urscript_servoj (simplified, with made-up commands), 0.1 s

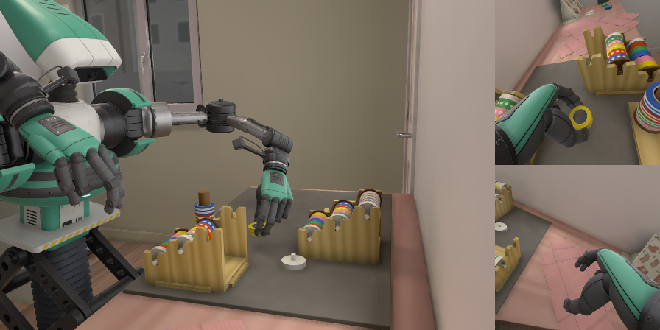R joints 104 95 -68 132 -90 77 -133, 411 -297 1090, 1 17 -98, 100 -7 0, 65, tips 15 7 124, 23 87 125, 6 87 125, -10 40 66, -22 39 59. L joints 97 57 -97 98 118 -53 -22, 493 131 910, -26 -16 -95, -55 84 1, 42, tips 15 -17 124, 24 -74 125, 6 -73 125, -10 -40 66, -21 -39 60. Torso joints 227. Base. Camera 878 -764 1260, -41 89 -20, 91 41 -4
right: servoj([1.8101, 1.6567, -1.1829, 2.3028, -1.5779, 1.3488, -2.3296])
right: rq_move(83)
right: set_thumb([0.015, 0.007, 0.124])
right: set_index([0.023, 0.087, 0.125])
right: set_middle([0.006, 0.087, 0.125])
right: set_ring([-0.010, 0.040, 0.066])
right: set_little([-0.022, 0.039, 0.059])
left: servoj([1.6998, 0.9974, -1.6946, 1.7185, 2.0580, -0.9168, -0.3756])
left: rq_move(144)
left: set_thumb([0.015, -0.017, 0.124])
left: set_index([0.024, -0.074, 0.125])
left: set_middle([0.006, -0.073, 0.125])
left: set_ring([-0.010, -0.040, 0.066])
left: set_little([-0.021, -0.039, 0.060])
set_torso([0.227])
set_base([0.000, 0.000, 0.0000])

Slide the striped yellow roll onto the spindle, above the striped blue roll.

right: servoj([1.8140, 1.6562, -1.1790, 2.3027, -1.5742, 1.3535, -2.3295])
right: set_ring([-0.010, 0.040, 0.065])
right: set_little([-0.021, 0.040, 0.059])
left: servoj([1.7871, 1.0221, -1.6688, 1.7619, 2.0779, -0.9898, -0.3077])
left: rq_move(192)
left: set_thumb([0.016, -0.038, 0.120])
left: set_index([0.023, -0.064, 0.123])
left: set_middle([0.006, -0.066, 0.122])
left: set_ring([-0.010, -0.040, 0.063])
left: set_little([-0.020, -0.039, 0.057])
set_torso([0.226])
set_base([0.000, 0.000, -0.0003])
